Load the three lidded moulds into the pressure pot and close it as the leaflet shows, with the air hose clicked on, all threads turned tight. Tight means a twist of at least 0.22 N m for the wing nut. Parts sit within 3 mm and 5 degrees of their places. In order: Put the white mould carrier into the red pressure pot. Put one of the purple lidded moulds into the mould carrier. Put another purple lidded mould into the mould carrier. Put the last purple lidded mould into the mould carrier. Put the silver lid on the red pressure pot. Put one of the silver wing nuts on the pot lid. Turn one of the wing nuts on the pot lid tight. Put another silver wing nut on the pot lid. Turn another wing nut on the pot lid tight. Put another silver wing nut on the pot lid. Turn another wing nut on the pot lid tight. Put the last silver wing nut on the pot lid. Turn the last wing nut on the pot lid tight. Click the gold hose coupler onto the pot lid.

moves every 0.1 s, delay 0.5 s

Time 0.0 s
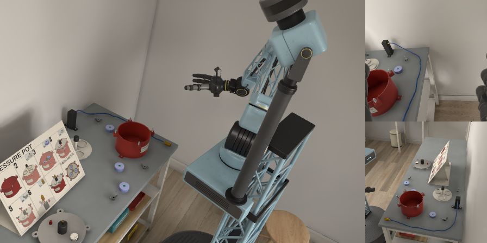C536 R572756690408531524532523592152t500408676i530590678m500590678r470590678e647631622

hold
R494501496500500499500t500503500i500497500m500497500r500497500
R484502491500500498500t500507500i500493500m500493500r500493500
R470505485500499496500t500510500i500490500m500490500r500490500
R459509479499499494500t500510500i500490500m500490500r500490500
R452512476499499493500t500509499i500490499m500490499r500490499
R449514473499499492500t500508499i500490499m500490499r500490499
R447515473498498491500t500507500i500489500m500489500r500489500
R447516472498498490500t500506500i500489500m500489500r500489500
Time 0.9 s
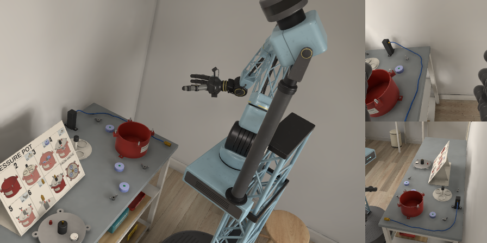C536 R565757686409534523532522592145t500414677i530583679m500583679r470583679e644630622

R447516472499498489500t500507500i500489500m500489500r500489500
R447516472499498488500t500508500i500489500m500489500r500489500e465496496
R449515473499498488500t500508499i500489500m500489500r500489500e468498498
R454514476499499489500t500509499i500488500m500488500r500488500e470499499
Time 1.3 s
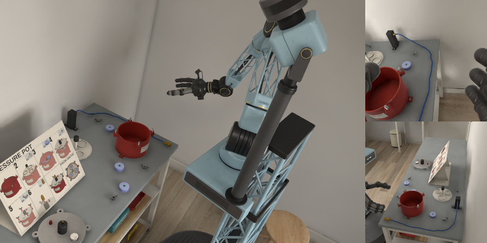C536 R544763674413544521532520593122t500424676i530570678m500570678r470570678e631628621

R457513477499499490500t500509500i500488500m500488500r500488500e468500497
R459512478499498491500t500510500i500488500m500488500r500488500
R461511480499498491500t500511500i500488500m500488500r500488500
R463511481499499491500t500511500i500488500m500488500r500488500
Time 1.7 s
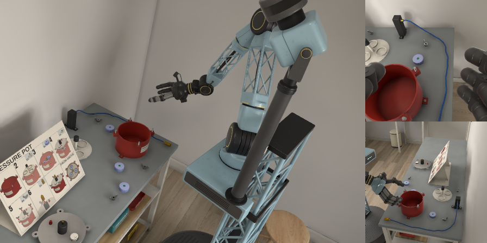C536 R521771662421558517532516593101t500432676i530557678m500557678r470557678e617626620

R464511481499499491500t500510500i500490500m500490500r500490500
R464511481499499492500t500510500i500495500m500495500r500495500
R465510482500499492500t500511500i500497500m500497500r500497500
R465510482500498492500t500512500
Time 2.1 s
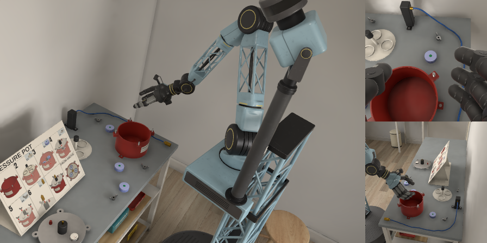C536 R504777651429569515532512594076t500443676i530543678m500543678r470543678e602627618

R464510481500498492500t500503500
R464511482499499492500t500506499i500495499m500495499r500495499
R464512481499499492500t500501500i500499500m500499500r500499500
R464512481500499492500t500505500
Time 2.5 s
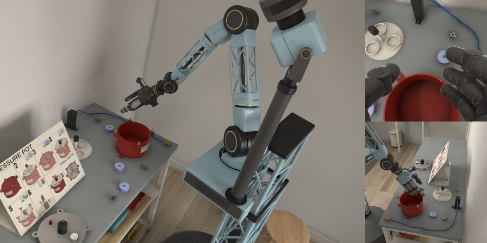C536 R489782643438577513531509595056t500454676i530534678m500534678r470534678e586628614

R461514479500499492500t500504499i500499500m500499500r500499500
R455516476500499491500t500513497i500494499m500494499r500494499
R451520475499498491500t500502500i500501500m500501500r500501500e459525497
R449521473499498491500t500500501e460530503
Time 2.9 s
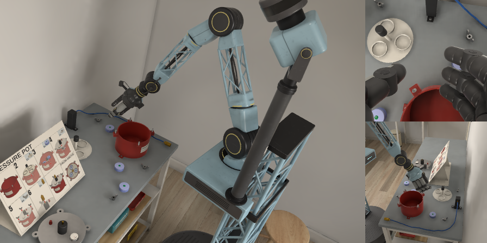C536 R474788634447584511530507595046t500461676i530531678m500531678r470531678e570632609

R452522476500499492500e459532500
R455523476500499493500e461532496
R464523481500499495500
R477520488500499497500
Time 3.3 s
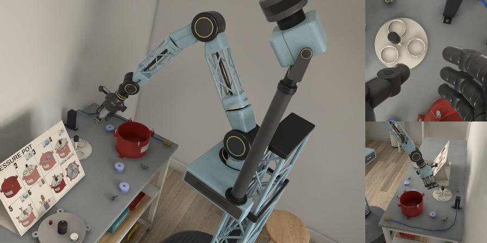C536 R455795623459591509528503596036t500469674i530528677m500528677r470528677e553640604

R489514494
R496506497
hold
R501499501500500500500
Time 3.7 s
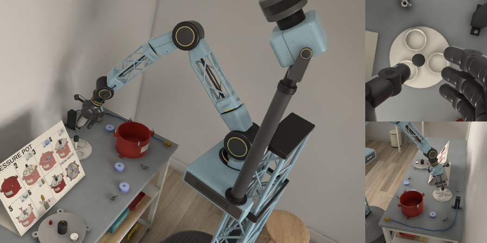C536 R437805613469595508527500596043t500466676i530532678m500532678r470532678e536655604

R501500501
hold
R502504500
R505510501
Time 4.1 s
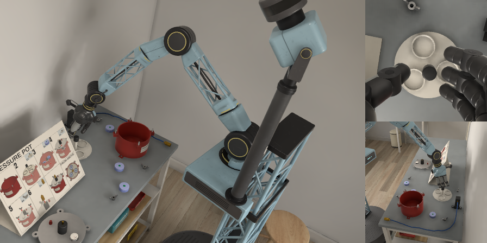C536 R433809611470595508526500597043t500466676i530532678m500532678r470532678e533658603

R507516502
R506518502
R504517500
R501515499
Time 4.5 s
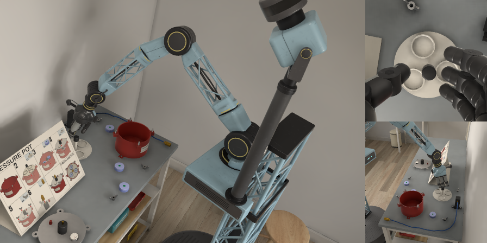C536 R434810611470595508526500597043t500466676i530532678m500532678r470532678e533658603

R500511500
R500506501
hold
hold
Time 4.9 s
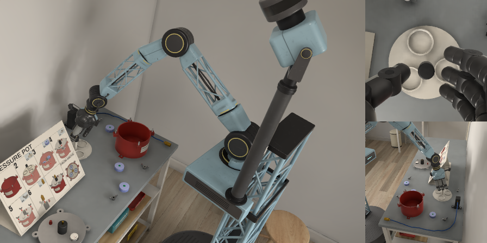C536 R436817612470595508526500597043t500466676i530532678m500532678r470532678e530662603

Rt500503500i500497500m500497500r500497500
Rt500507500i500494500m500494500r500494500
Rt500510500i500491500m500491500r500491500
Rt500511500i500489500m500489500r500489500
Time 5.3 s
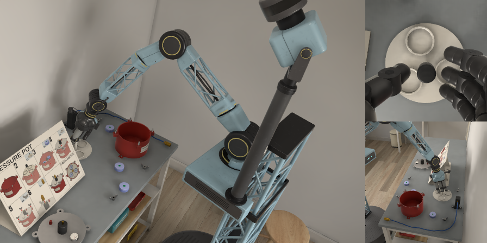C536 R436820612470595508526500597043t500466676i530532678m500532678r470532678e529664603

Rt500501500i500499500m500499500r500499500
Rt500505498i500498499m500498499r500498499
Rt500509497i500497499m500496499r500497499
Rt500514495i500493498m500493498r500493498
Rt500511497m500493499
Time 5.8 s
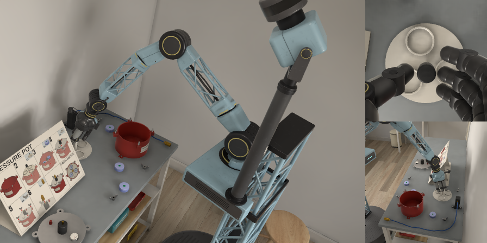C536 R436820612470595508526500597026t500474676i530524678m500524678r470524678e529664603

Rm500492498
Ri500498500m500490498r500498500
Rm500489497
Ri500498500r500498500
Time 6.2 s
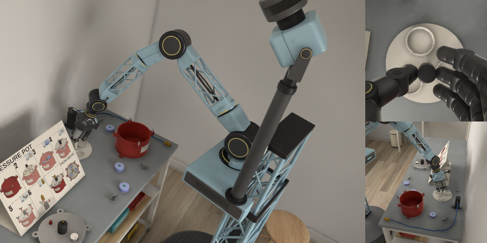C536 R436820612470595508526500597021t500479674i530520677m500523678r470520677e529664603

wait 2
R502488500500501500500
R505475501500502500500e512482495
R511461503500503500500e521472495
R517453506500505500500e531467502
R523447509500507500500e538465505
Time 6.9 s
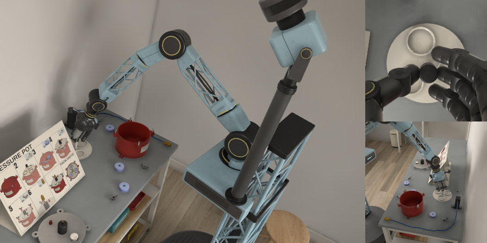C536 R436820612470595508526500597020t500480675i530515676m500524678r470515676e529663603

R529447511500508499500e541463500
R534450512500508499500t500508497m500488496e542463494
R539455513499509499500e543465491
R547466514499510499500
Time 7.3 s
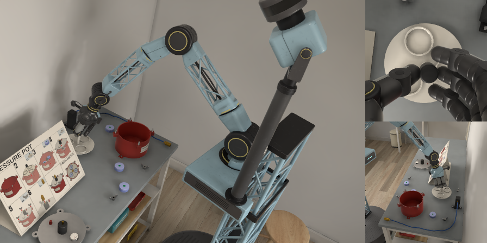C536 R440805613470595510531500595020t500481675i530515676m500524678r470515676e537652602

R554477515500510500500
R558487516500510499500
R560494516500510499500
R560499515500509499500
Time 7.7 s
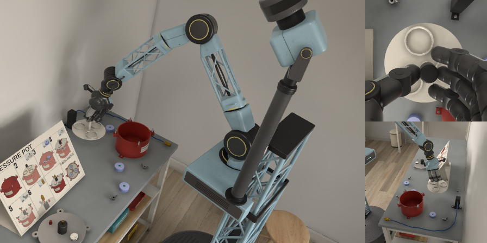C536 R455784619472595514543500590020t500481675i530515676m500524678r470515676e556636600

R559503514500509499500
R554508513499508499500
R546513511499506499500
R529518508500504499500
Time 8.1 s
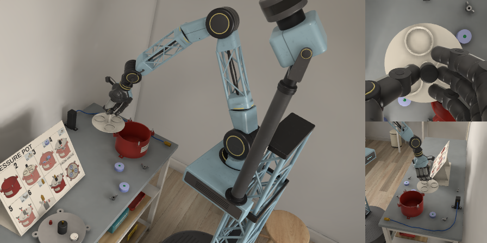C536 R479777627474595518556500583020t500481675i530515676m500524678r470515676e572625595

R512519503
R502513500500501499500
hold
hold
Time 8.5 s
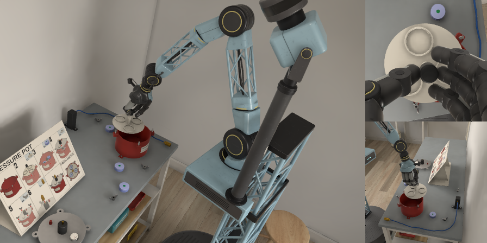C536 R502780633476595520565501576020t500481675i530515676m500524678r470515676e581621593

hold
R500503500501501499500
R501506500502501499500
R501507499502501499500
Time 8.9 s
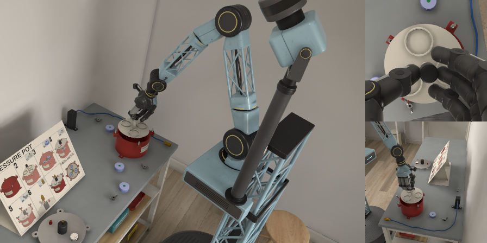C536 R505786634477595520567500574020t500481675i530515676m500524678r470515676e578622594

R502507500502501498500t500507498m500487496
R502507500501502498500
R501507500501502499500
hold
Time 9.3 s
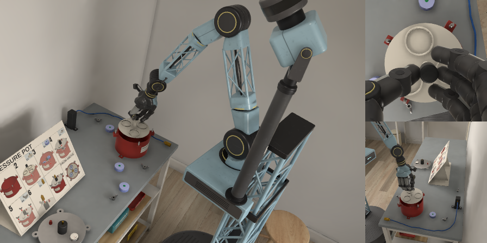C536 R505787634478595522567499574020t500481675i530515676m500524678r470515676e575623592

R500501500501500499500
hold
hold
R500500500
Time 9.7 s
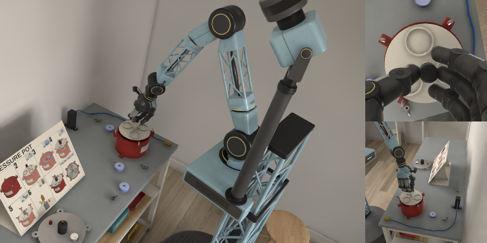C536 R506790634481595524569496572020t500480675i530515676m500524678r470515676e570624590

R501501500
R500502500
R500503500500499501500
R500503500
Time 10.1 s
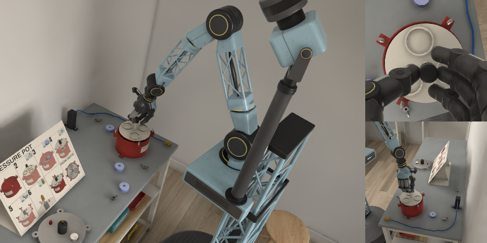C536 R506791634481595525569495572020t500480675i530515676m500524678r470515676e569624589

R500504500
R500504500
R500505500
hold
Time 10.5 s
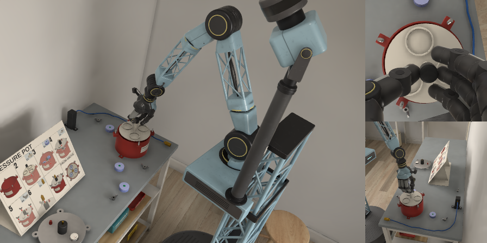C536 R506792634481595525569495573020t500480675i530515676m500524678r470515676e568625589

hold
hold
R501506500
R500513499
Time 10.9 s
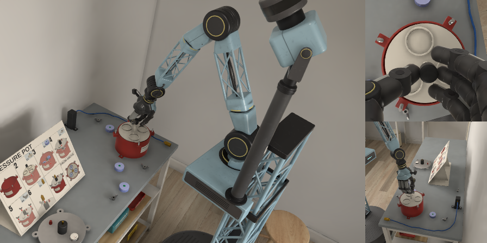C536 R506794634480595525568495573020t500480675i530515676m500524678r470515676e566626588

R499521499i500499500m500486496r500499500
R500526500
R500529500
R500529500
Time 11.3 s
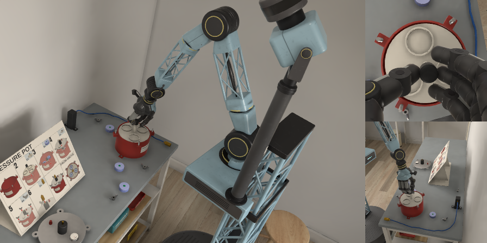C536 R506795634480595525569495573020t500480675i530515676m500524678r470515676e564626588

R500526500
R500522500
R500515500
R500509500
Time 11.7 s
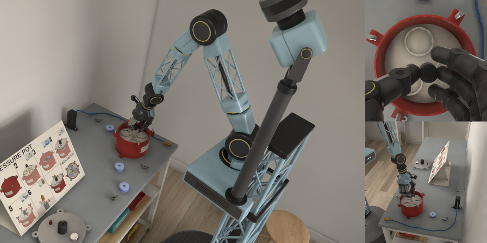C536 R506806634480595524568496573020t500480675i530514676m500523679r470514676e550634584

R501504500
hold
hold
hold
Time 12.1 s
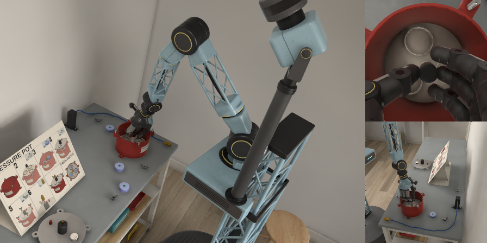C536 R506816634480595524568495573020t500480675i530514676m500523679r470514676e537642578

R500500500
R500501500500501500500
R500502500
R501503500t500508498m500485495
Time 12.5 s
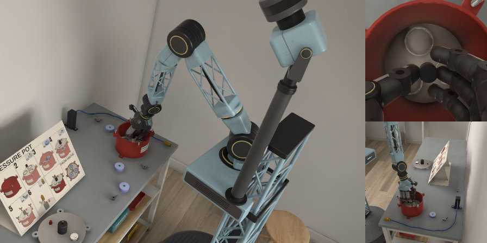C536 R506817634480595525568495573020t500480675i530514676m500523679r470514676e536644577

R501502500
hold
hold
Rt500506498i500499500m500489496r500499500
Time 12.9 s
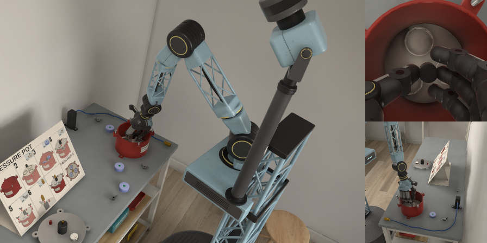C536 R506818634481595525569495572020t500480675i530514676m500523679r470514676e535644577

Rt500502499i500499500m500496499r500499500
Rt500499500i500501500m500501500r500501500
hold
Rt500499500i500502500m500501500r500502500
Rt500499500i500502500r500502500
Rt500497500i500504500m500503500r500504500
Rt500492500i500509501m500506500r500509501
Rt500489500i500512502m500507500r500512502
Rt500492500i500510502m500504499r500510502
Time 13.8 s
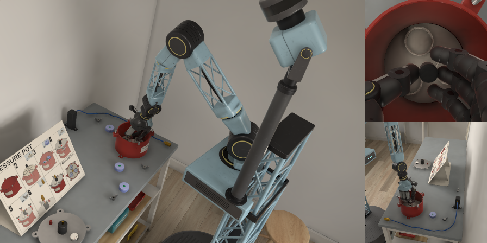C536 R506818634481595525569495572023t500479676i530515676m500525679r470515676e534645576

Ri500507501m500500499r500507501
hold
hold
Rm500499500
hold
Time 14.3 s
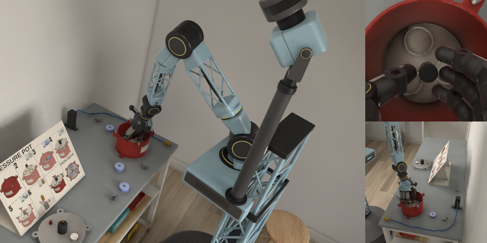C536 R506818634481595525569495572037t500471676i530524677m500531679r470524677e534645576

hold
R500499500
R500498500
hold
R500499500
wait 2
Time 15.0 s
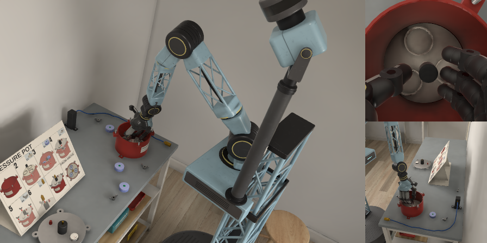C536 R506818634481595525569495572038t500468676i530529678m500530678r470529678e534645576

R500487500
R500475501t500498500i500503500m500502500r500503500
R498472502t500494500i500506500m500505500r500506500
R495477504499501500500t500491500i500509500m500509500r500509500
R492479506m500507500
